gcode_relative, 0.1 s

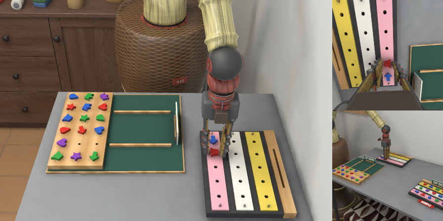R 665 -86 50, -1 0 -100, -36 -93 0, 33. Base. Camera 1393 -511 871, -72 28 -64, 35 94 1

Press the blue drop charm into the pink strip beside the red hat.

G91 G1 X0.6 Y-0.1 Z4.3
